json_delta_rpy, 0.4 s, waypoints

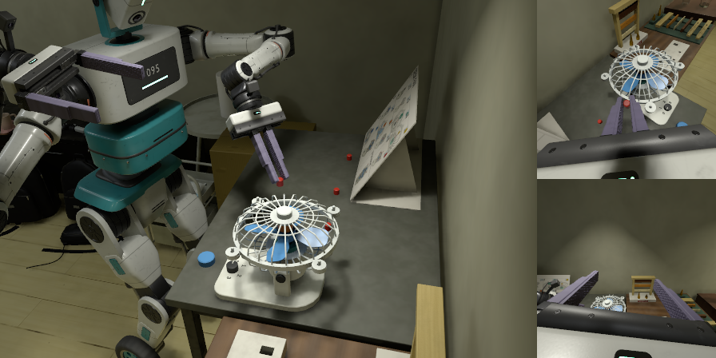R 414 -350 501, 96 22 -15, 20 -97 -14, 128. L 554 -72 210, 59 -35 -72, -51 -86 0, 16. Base. Camera 1002 -828 773, -45 71 -54, 86 50 -6

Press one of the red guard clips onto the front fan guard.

{"right": {"position": {"x": -0.1, "y": 0.2, "z": -0.4}}, "left": {"position": {"x": -4.8, "y": -3.9, "z": -1.6}, "rotation": {"roll": -0.1, "pitch": 0.2, "yaw": -0.4}, "grip": 0.00}}
